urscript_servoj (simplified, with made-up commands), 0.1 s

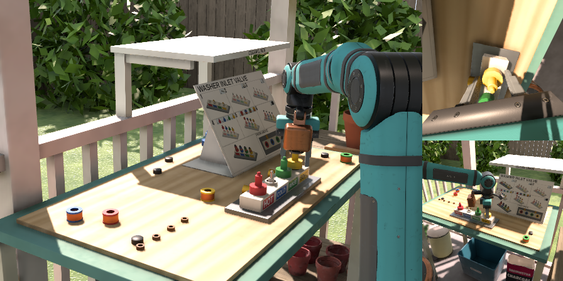R joints 25 8 94 0 78 -168, 673 -288 75, 0 0 -100, -61 -79 0, 52. Base. Camera -384 609 517, 83 -49 -27, -51 -86 2
servoj([0.4414, 0.1399, 1.6412, 0.0041, 1.3593, -2.9263])
rq_move(134)
set_base([0.000, 0.000, 0.0000])

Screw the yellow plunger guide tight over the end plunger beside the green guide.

servoj([0.4393, 0.1399, 1.6412, -0.0014, 1.3606, -2.9264])
